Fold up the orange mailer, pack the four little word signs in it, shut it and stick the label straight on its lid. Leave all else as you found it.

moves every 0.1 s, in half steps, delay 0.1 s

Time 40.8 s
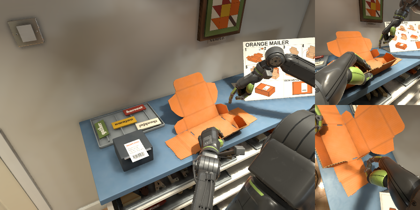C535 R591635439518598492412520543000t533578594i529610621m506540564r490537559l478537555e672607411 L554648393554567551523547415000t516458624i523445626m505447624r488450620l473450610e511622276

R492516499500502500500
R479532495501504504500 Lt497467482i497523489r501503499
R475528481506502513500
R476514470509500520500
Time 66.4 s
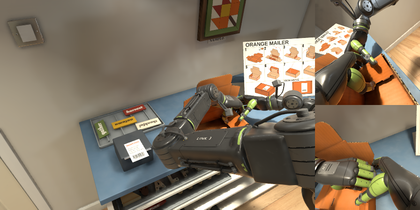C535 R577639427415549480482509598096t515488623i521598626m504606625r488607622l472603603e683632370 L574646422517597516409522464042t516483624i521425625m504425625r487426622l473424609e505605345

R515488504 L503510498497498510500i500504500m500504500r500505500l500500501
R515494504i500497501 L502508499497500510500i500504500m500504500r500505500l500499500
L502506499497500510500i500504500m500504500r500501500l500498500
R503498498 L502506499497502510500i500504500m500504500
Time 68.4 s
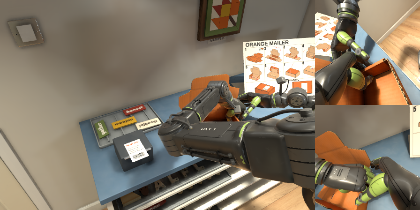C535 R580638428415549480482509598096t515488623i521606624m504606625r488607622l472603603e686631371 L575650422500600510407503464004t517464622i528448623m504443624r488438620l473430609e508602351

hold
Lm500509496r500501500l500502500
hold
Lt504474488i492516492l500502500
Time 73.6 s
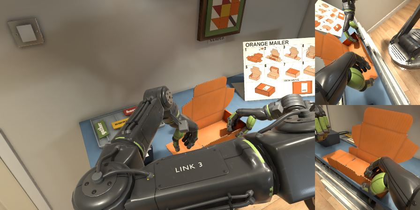C535 R569644399454586481436483575021t515529625i521565625m504565626r487566622l472568609e680629381 L514629368488599494413486454026t515474624i521433625m504433625r488432622l473430609e478576292

hold
hold
hold
R503498500 L503498500
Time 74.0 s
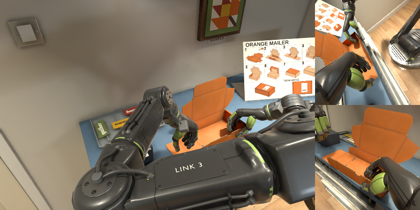C535 R569644399454586481436483575021t515529625i521565625m504565626r487566622l472568609e680629381 L514629368488599494413486453026t515474624i521433625m504433625r488432622l473430609e478576292

L506498501
hold
R503498500
L502496499
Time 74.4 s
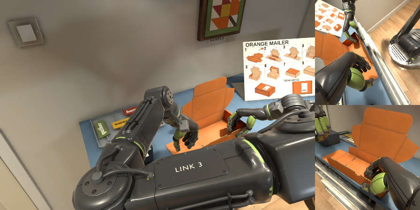C535 R569644399454586481436483575021t515529625i521565625m504565626r487566622l472568609e680629381 L515629368488599494413486453026t515474624i521433625m504433625r488432622l473430609e478576292

hold
Lt509496501i501491501m500497501
Lt535479494i502466498m500478505r499490502l499497500
Lt549461480i504441486m500456502r497466501l495485499
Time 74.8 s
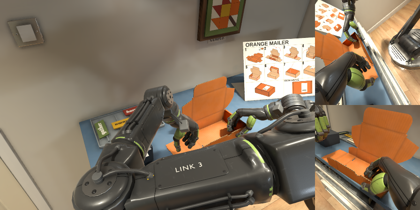C535 R569644399453586481436483575021t515529625i521565625m504565626r487566622l472568609e680629381 L515629368488599494413486454028t522471625i522427626m504430626r488431622l473430609e478576292

Lt539446464i504444478m500432485r496440488l491467492
Lt506443457i503465478m500441475r496444479l490457481
Lt489460469i501485487m500468481r498466481
Lt495485486i501493493m501489491
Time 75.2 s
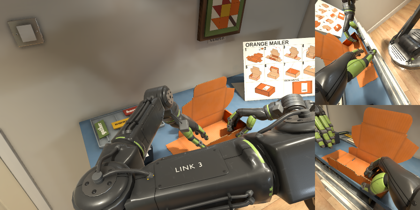C535 R569644399454586481436483575021t515529625i521565625m504565626r487566622l472568609e680629381 L515629368488599494413486453030t563403579i526363603m504353609r483364606l462386594e478576292

Lt498498498i501498499m501500499r500493494l499493493
Lt496505508i502509508m500539519r501515510l500501500
Lt489512515i502517514m500591506r504568516l504534515
Lt480518516i502521515m501600461r507599482l513574501
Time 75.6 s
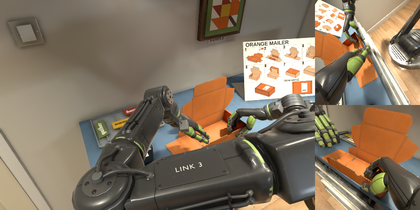C535 R569644399454586481436483575021t515529625i521565625m504565626r487566622l472568609e680629381 L515629368488599494413486453006t556405585i528369609m504399626r484387618l462391596e478576292

Lt479516510i501521512m501562442r506577447l516574467
Lt483508503i500514507r503531444l505542452
Lt493504500l505509470
Lt498503501m500500493r500499491l503499489
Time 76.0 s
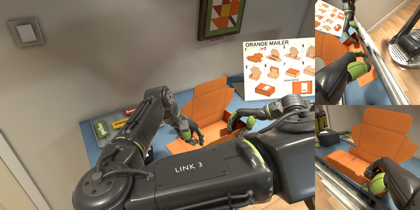C535 R569644399454586481436483575021t515529625i521565625m504565626r487566622l472568609e680629381 L515629368488599494413486453000t533419594i529390621m505461569r490463562l477464559e478576292

Rt500504500i500497500m500495500r500496500l500496500 Lm500499495r500499497l502499496
R502498499t500506500i500496500m500494500r500495500l500495500 L506498505t500502500
R502498496i500495500m500494499r500494500l500495500 L511498509r500500499
R501498494t500505500i500495500m500494499r500494500l500495500 L515498511t499500500
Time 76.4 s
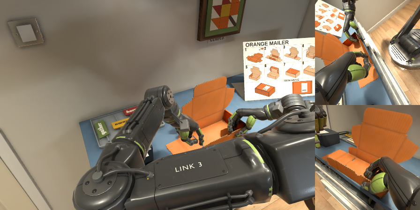C535 R569644399454586481436483575013t515533625i521561625m504560626r487562622l472563609e680629381 L515629369488599494413486453000t533422595i529390621m505460564r490462559l478463555e478576292

Rt500505500i500495500m500494500r500494500l500495500 L515498511500502500500
R502498496t500505500i500495500r500494500l500495500 L514498512
Rt500506500i500495500m500495500r500494500l500495500 L514498512
Ri500499500m500499500r500495500l500494500 L514498512
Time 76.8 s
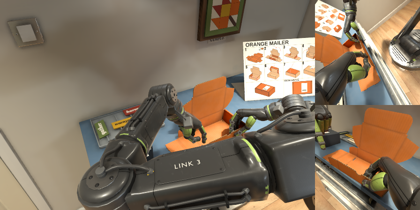C535 R569644398453586481437483575001t515538625i521556626m504553626r487553622l472556609e680629380 L518629372488599494412486454000t532422595i529390621m505460564r490462559l478463555e478578297

Rt501511495i500494497m500498498r500496500l500495500 L516498513501502502500
Rt503524489i499487494m500495497 L515498514
Rt504530484i499483492m501492495 L514498512
R507498507t503527486m501493496 L515498511
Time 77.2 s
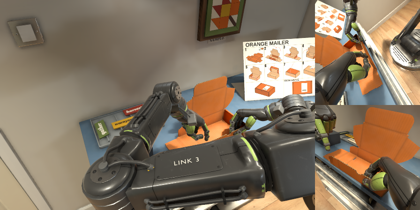C535 R569644398454586481436483575000t516542624i522556625m504552625r487549622l473552609e680629380 L521629375487599494412486455000t532422595i529390621m505460564r490462559l478463555e478580301

R516496513i498482492m500492496l500499500 L515498511500502500500
R528496522500502500500t501527486 L515498511
R539496531500504500500t501528486 L514498512
R545498537t502529485i494482492e548468515 L516498513
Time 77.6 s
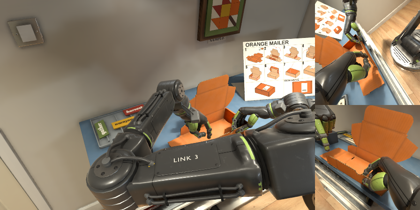C535 R574643403454587481437483576000t517541624i525555625m503551624r487549622l474551609e686626382 L524629378487599494411486456000t532422595i529390621m505460564r490462559l478463555e478582304

R545498537500504500500t502530484i494482491e550466516 L515498511
R538498530t502530484r500499499e539472510 L515498511500502500500
R527498520t503530484i500481491m502491496 L514498512
R515504511t502531484m502492496l498500500 L509498509
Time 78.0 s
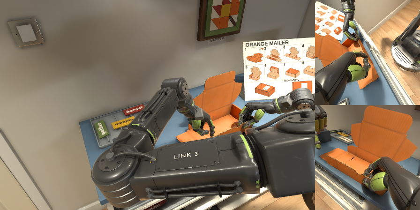C535 R582643409453587482439483577000t517541624i525555625m503551625r487549622l474551609e694620384 L527629381487599494411486456000t532422595i529390621m505460564r490462559l478463555e479583308

R507510503r501495498 L504498502
R502514499
R502516499
R503516498i494481490r501498499l494500500
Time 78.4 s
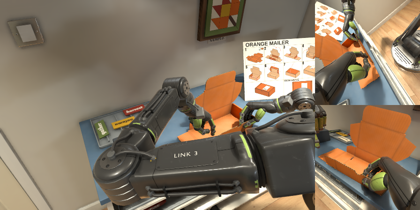C535 R582644410453587483438482577000t518541624i526554625m505551624r487548621l476551609e694620384 L527629381487599494411486456000t532422595i529390621m505460564r490462559l478463555e479583309

hold
R504516499496502501500
R504514499i499481491r501496498l493501501
L503500500
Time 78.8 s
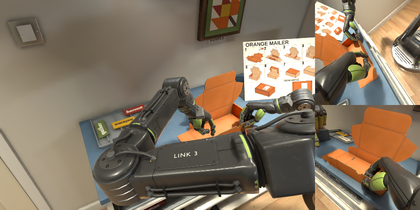C535 R582644410453587484439481577000t517542624i520555625m505551625r488548621l476551609e694620383 L527629381487599494411486456000t532422595i529390621m505460564r490462559l478463555e479583309

Rl491501501 L513510498500496500500
L528524495500492500500
L524540496
L510550500500498500500
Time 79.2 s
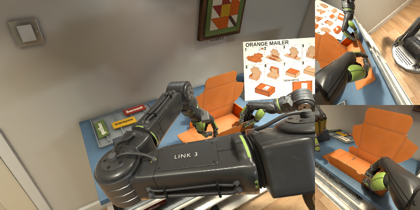C535 R582644410453587484439481577000t517542624i519555625m505551625r488548621l475551610e694620383 L531634380488599494413486453000t532422595i529390621m505460564r490462559l478463555e480586309

Rt501530484r501497499l491501500 L501556504e504512502
L497554507e504514502
Rl490502500 L489534515
L480512527
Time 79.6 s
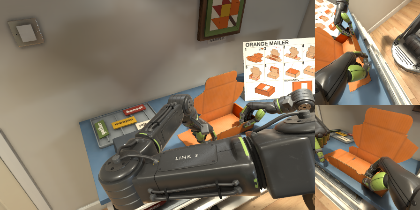C535 R583644410453587485439481577000t516542623i519555625m505552625r488548621l475551609e694621384 L530645381488599494413486453000t532422595i529390621m505460564r490462559l478463555e481589309

Rl488502501 L477496536
L483496539
L492496540
Rl488501500 L499498540
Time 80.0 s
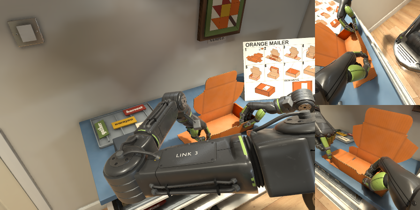C535 R583644410453587485439481577000t516542623i519555625m505552625r488548621l475552610e694621383 L526645389488599494413486453000t532422595i529390621m505460564r490462559l478463555e482590315

L509498540
L515496538
Rt501529485l486501500 L521498534
L528498529
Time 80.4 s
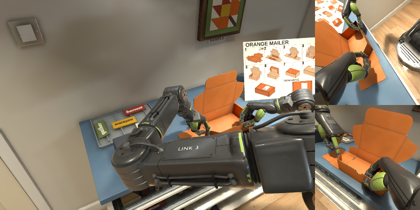C535 R583644410453587485439481577000t516542623i519555625m505552625r488548621l475552609e694621383 L528645397488599494413486453000t532422595i529391622m505460564r490462559l478463555e485592323

L533498523
L539498517i500498500
Rl485501500 L540500508
L543500502
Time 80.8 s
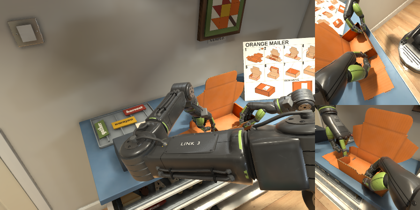C535 R583644410453587485439481577000t516542623i519555625m505552625r488548621l475553610e694621383 L536645401488599494413486453000t532422595i528390622m505460564r490462559l478463555e488593329

L540500494i501497499
Rm500492496l484500500 L535500487i500499499
L505498497
L467496509i501499499
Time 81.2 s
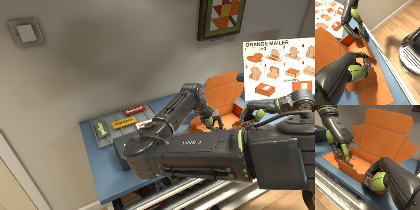C535 R583644410453587485439481577000t516542623i519555625m504552625r488548622l474555610e694621383 L542645400488599494413486453000t532422595i528390621m505460564r490462559l478463555e489594330

L440494505
L431492492e479478471
Rl484499499 L431486482i500501500
L435482480
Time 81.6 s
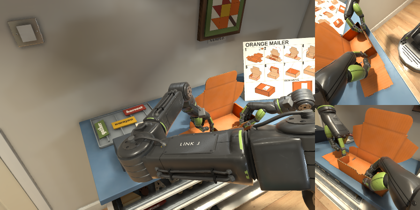C535 R583644410453587484439481577000t516542623i519555625m504552625r488548622l473555610e694621383 L528643399488599494413486453000t532422595i529389621m505460564r490462559l478463555e485591324

L458486486
L484494494
Rt501528485l483499499
hold
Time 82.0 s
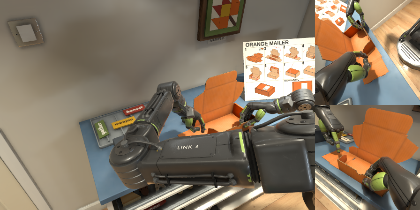C535 R583644410453587485439481577000t516542623i519555625m504552625r488548622l473555610e694621383 L522641397488599494413486453000t532422595i529390621m505460564r490462559l478463555e483589321

L503500500
L517510503500502500500
L535520507500504500500
Rt501528486l482498498 L540516516500504500500
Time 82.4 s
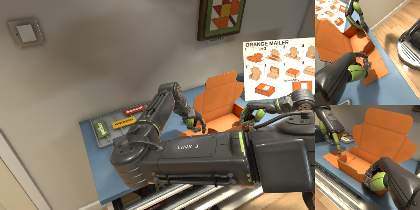C535 R583644410453587485439481577000t515542623i519555625m504552625r488548622l473556610e694621383 L526644398488599494412487454000t532422595i529390621m505460564r490462559l478463555e484591323

L534506525
L530500525
L532498521
L536498514
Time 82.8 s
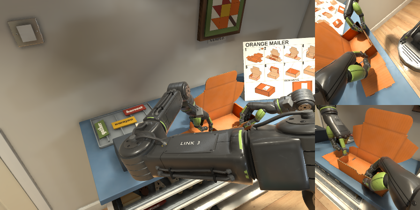C535 R583644410453587485439481577000t515542623i519555625m504552625r488548622l474556610e694621383 L533645402488599494412486455000t532422595i529390621m505460564r490462559l478463555e487593329

L539498507i500500501
L540500498
L539500492
L536500485i500499499
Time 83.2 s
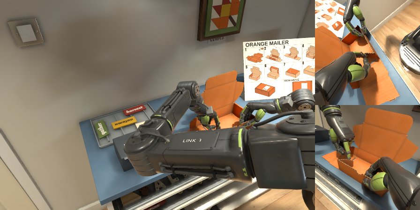C535 R583644410453587485439481577000t515542623i519555625m504552625r488548622l474556610e694621383 L541645402488599494412486455000t532422595i529391622m505460564r490462559l478463555e489594332

L534500479
L522500482
L508500494
L484498512
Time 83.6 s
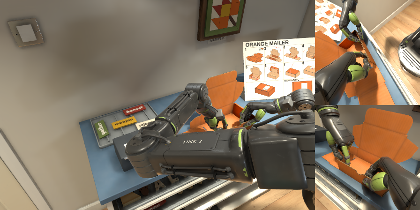C535 R583644410453587485439481577000t515542623i519555625m504552625r488548622l474556610e694621383 L546645399488599494412486455000t532422595i528390621m505460564r490462559l478463555e489595331

L460498523i501499500
L434494517i501499500
L417490500i501500500
L416486488i500501500e476474466
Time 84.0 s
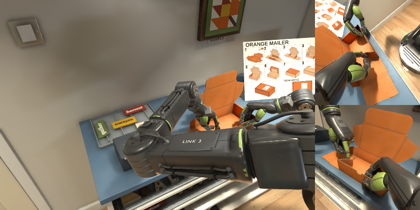C535 R583644410453587485439481577000t515542623i519555625m504552625r488548622l474556610e694621383 L533644402488599494412487455000t532422595i529389621m505460564r490462559l478463555e487593328

L429484482
L456486487
hold
Rt501527486m501493497r500497498 L500498500
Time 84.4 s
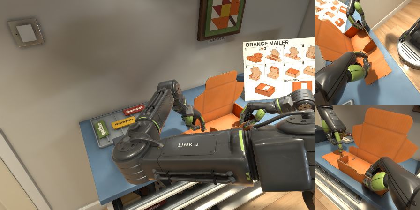C535 R583644410453587485439481577000t515542623i519555625m504552625r488548622l474556610e694620383 L523641399488599494412487455000t532422595i529390621m505460564r490462559l478463555e484589323

hold
hold
hold
hold
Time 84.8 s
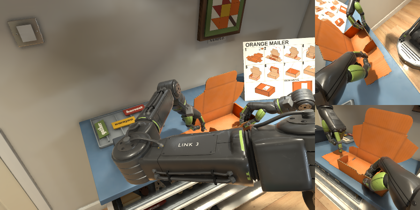C535 R583644410453587485439481577000t515542623i519555625m505552625r487548621l473556610e694621383 L523642399488599494412487455000t532422595i529390621m505460564r490462559l478463555e484589323

L501500502
hold
hold
L482498495500476500500
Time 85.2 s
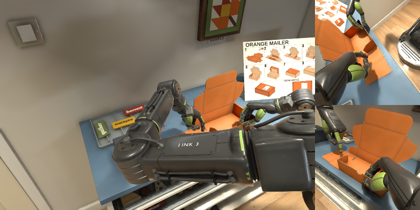C535 R583644410453587485439481577000t515542623i519555625m505552625r487548621l473556610e694621383 L523642399488599494412487455000t532422595i529390621m505460564r490462559l478463555e484589324

L466496490498450501500
L456494487500438500500
L460494489500438500500
L472498502500440500500
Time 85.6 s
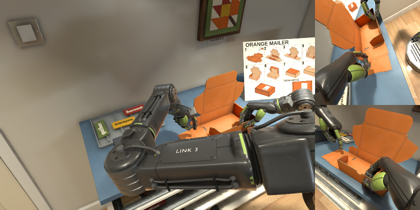C535 R583644410453587485439481577000t515542623i519555625m505552625r487548621l473556610e694621383 L514641397491599489437486423000t532422595i529390621m505460564r490462559l478463555e481587314

Rt502526487r501498499 L487504519500440500500
L497508531500440500500
L506510540500442500500
L526516543500452500500
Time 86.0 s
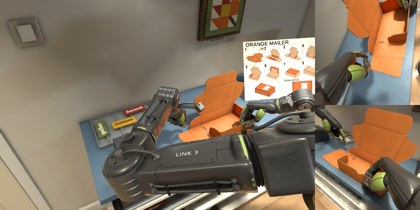C535 R583644410453587485439481577000t515542623i519555625m505552625r488549621l473556610e694621383 L513642402497599487476487404000t532422595i529390621m505460564r490462559l478463555e482590315

L540520543500466500500
L541514527498482501500
L533504509
L523498484
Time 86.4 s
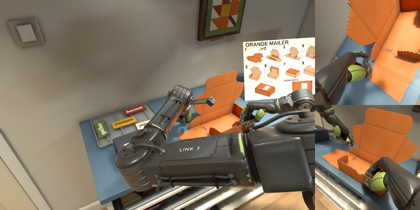C535 R583644410453587485439481577000t515542623i519555625m505552625r488549621l473556610e694621383 L521645408499599486492486401000t532422595i529390621m505460564r490462559l478463555e486594323

L516498464e490492475
L517498459
L522496465
L529498472
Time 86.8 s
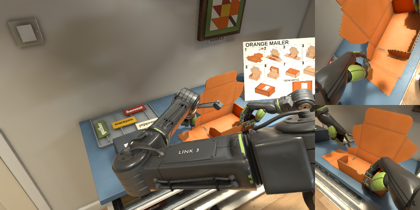C535 R583644410453587485439481577000t515542623i519555625m505552625r488549621l473557610e694620383 L525645401499599487492487401000t532422595i529389621m505460564r490462559l478463555e484593318

Rr500498499l483497499 L534498479
L537500484
L539502490503500500500
L539504497509500499500i501502501
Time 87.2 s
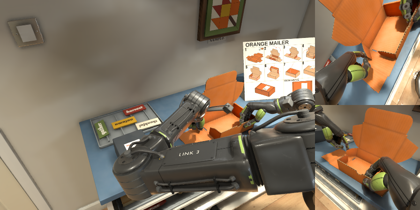C535 R583644410454587484439481577000t515542623i519555625m505552625r487549621l473557610e694620383 L532645397498599487492487401000t532422595i528389621m505460564r490462559l478463555e485595318

L541508503516502498500
L539510510520502498500
L535510515520500498500
L531508523519500499500
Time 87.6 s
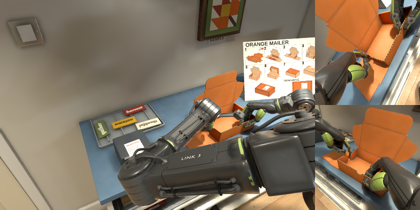C535 R583644410454587484439481577000t515542623i519555625m505552625r487549621l473557610e694620383 L540647399500600501492501400000t532422595i528392622m505460564r490462559l478463555e488600317

L527510528519500499500i501499500
Rt502526488l485496499 L519512533519500499500
L513512535520500498500
L505510538520500498500i500498499
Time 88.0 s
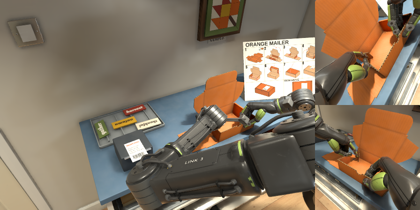C535 R583644410453587485439481577000t515542624i519555625m505552625r487549621l473556611e694620383 L545649406501599515492515401000t532422595i529392622m505460564r490462559l478463555e491606318

L501510536519500499500i500498499
L499506523512500499500
L500500503502500499500i500497499
L497490475488500501500
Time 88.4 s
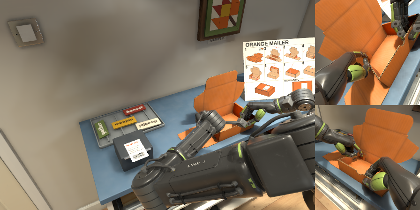C535 R583644410453587485439481577000t515542624i519555625m505552625r487549621l472556610e694620383 L545651411502597523492523403000t532422595i529391622m505460564r490462559l478463555e493608317

L493482451473500504500e475466503
L469474439461500503500i500498499e463444504
L448466436455500502500
Rr500499500l486496498 L438462443462500502500i500501500
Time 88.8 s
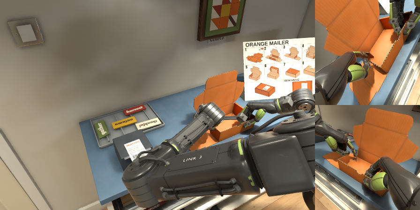C535 R583644410453587484439481577000t515542624i519555625m505552625r487549621l472556610e694621383 L539646398500600499492499400000t532422595i529388621m505460564r490462559l478463555e486598317

L444466459474500501500
L467478477486500500500
hold
L499498498
